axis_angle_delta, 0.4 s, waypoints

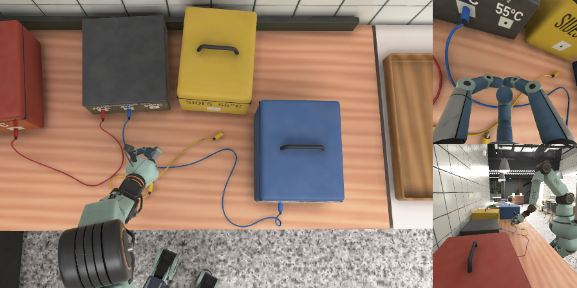R 450 246 52, 71 8 -70, 11 -99 -1, 9, tips 0 -12 139, 4 2 144, 18 -11 96. Base. Camera 352 10 1192, 17 6 -98, 41 -91 2

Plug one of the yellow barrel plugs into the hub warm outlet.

position: -0.2 -0.3 0.2; rotation: 0.74 -0.67 0.08 0.3; gripper: 0.9; thumb: 0.0 0.0 0.0; index: 0.0 0.0 0.0; middle: 0.0 0.0 0.0
base: -2.6 -3.0 0.0
